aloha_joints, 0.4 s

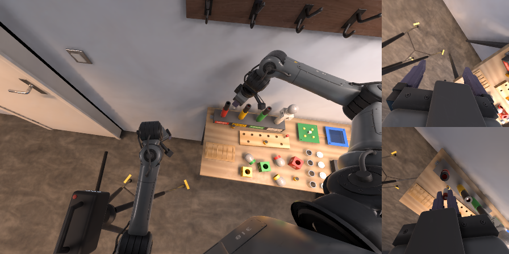R joints 28 69 -42 98 -72 -20 91, 431 -439 258, 14 4 -99, 26 -97 0, 13. L joints 15 -4 -39 90 12 -100 27, 462 -12 241, 12 0 -99, 0 -100 0, 94. Torso joints 709. Base. Camera 208 -30 966, 31 -19 -93, -53 -85 0
[0.268, -0.072, -0.677, 1.579, 0.215, -1.741, 0.467, 1.00, 0.492, 1.199, -0.725, 1.715, -1.257, -0.356, 1.588, 0.14, 0.709, 0.000, 0.000, 0.000]

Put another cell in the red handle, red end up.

[0.267, -0.073, -0.675, 1.577, 0.214, -1.740, 0.465, 1.00, 0.636, 1.102, -0.794, 1.580, -1.310, -0.367, 1.519, 0.11, 0.710, 0.000, 0.000, 0.000]
